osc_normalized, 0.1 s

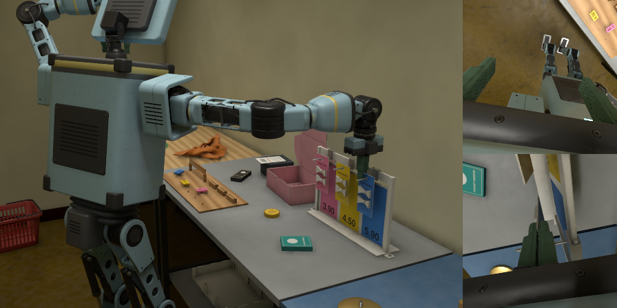R 247 -783 233, 0 -2 -100, 85 -53 1, 0. L 269 247 558, 0 0 -100, 0 -100 0, 110. Base. Camera -1227 -1265 747, 80 52 -28, 54 -84 0

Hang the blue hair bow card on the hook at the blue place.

[0.000, 0.000, 0.000, 0.000, 0.000, 0.000, 0.66, 0.000, 0.000, 0.000, 0.000, 0.000, 0.000, -1.00, 0.000, 0.000, 0.000]
